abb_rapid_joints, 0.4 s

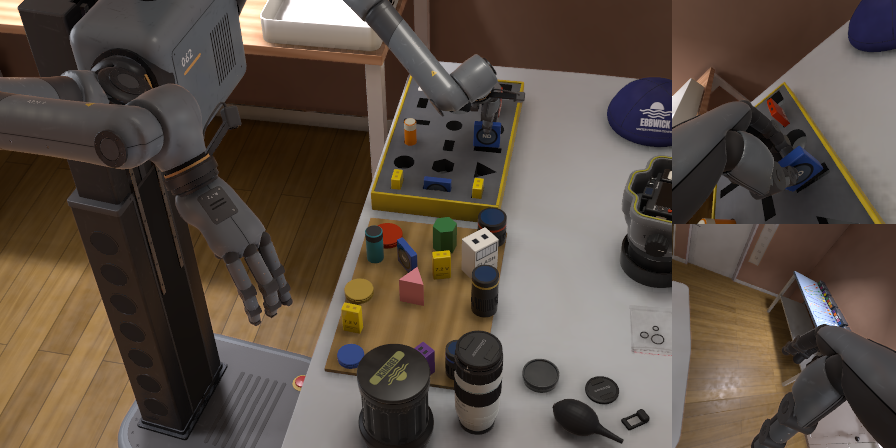R joints 63 138 -55 109 -73 65 -152, 421 -477 600, -1 0 -100, 87 -50 -1, 96, tips 17 -13 122, 29 106 123, 6 107 125, -18 107 121. L joints 23 63 -55 88 34 -85 134, 489 490 117, 0 0 -100, 11 -99 0, 9, tips 17 -33 123, 25 -60 124, 6 -59 124, -13 -42 56. Torso joints 759. Base. Camera 894 -1243 1517, -30 66 -69, 93 35 -7
T_ROB_R: MoveAbsJ [62.7,138.0,-54.7,109.1,-72.6,64.8,-152.1], vmax, fine, tool0;
T_ROB_R: g_MoveTo 96.0;
T_ROB_R: Set_thumb [16.9,-12.7,121.9];
T_ROB_R: Set_index [29.1,106.0,123.5];
T_ROB_R: Set_middle [5.6,107.0,124.6];
T_ROB_R: Set_ring [-18.0,106.8,121.1];
T_ROB_L: MoveAbsJ [22.5,63.2,-54.9,88.4,34.4,-85.0,134.4], vmax, fine, tool0;
T_ROB_L: g_MoveTo 9.4;
T_ROB_L: Set_thumb [16.9,-33.4,123.1];
T_ROB_L: Set_index [24.7,-59.9,124.4];
T_ROB_L: Set_middle [5.6,-58.7,124.5];
T_ROB_L: Set_ring [-13.5,-41.8,56.4];
Set_torso [759.1];
Set_base [0.0,0.0,0.0];

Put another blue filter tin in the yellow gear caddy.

T_ROB_L: MoveAbsJ [22.5,62.7,-56.7,88.1,31.3,-83.6,133.7], vmax, fine, tool0;
T_ROB_L: g_MoveTo 0.0;
T_ROB_L: Set_thumb [17.9,-46.9,119.5];
T_ROB_L: Set_index [23.7,-52.7,122.1];
T_ROB_L: Set_middle [5.6,-51.6,121.5];
T_ROB_L: Set_ring [-13.3,-41.9,56.3];
